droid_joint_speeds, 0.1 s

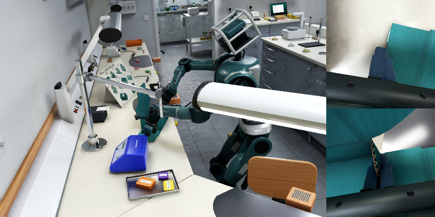R joints 88 28 -106 102 44 -73 95, 555 -103 898, 63 -8 -77, -13 -99 0, 2. L joints 86 49 -99 95 69 -58 44, 575 235 892, 43 -7 -90, -17 -99 0, 0. Torso joints 383. Base. Camera 299 1735 1715, 9 -92 -39, -99 -7 -8

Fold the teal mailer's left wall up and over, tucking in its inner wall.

[0.00, 0.00, 0.00, 0.00, 0.00, 0.01, 0.00, 1.00, -0.07, 0.16, 0.20, -0.03, 0.44, 0.20, -0.22, 1.00, 0.000, 0.000, 0.000, 0.00]
